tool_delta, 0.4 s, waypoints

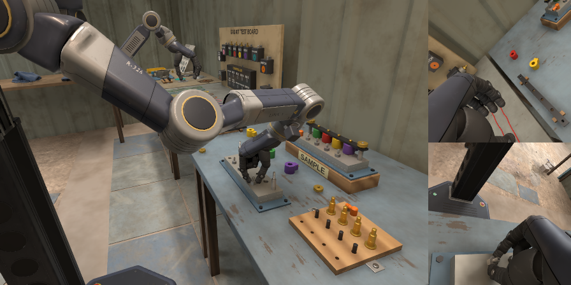R 86 377 592, 0 100 0, -97 0 23, 1, tips 16 36 124, 17 59 125, 7 45 63, -10 43 56, -22 42 51. L -115 174 1055, 0 100 0, -99 0 -15, 39, tips 15 -20 124, 21 -75 125, 4 -74 125, -12 -75 122, -27 -77 109. Base. Camera 425, -2 41 91, 100 5 0

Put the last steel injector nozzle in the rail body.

R503498501500500603499t502515495i501485494m500500500r500500500l501500500 L501500500t500500500i500500500m500500500l500500500
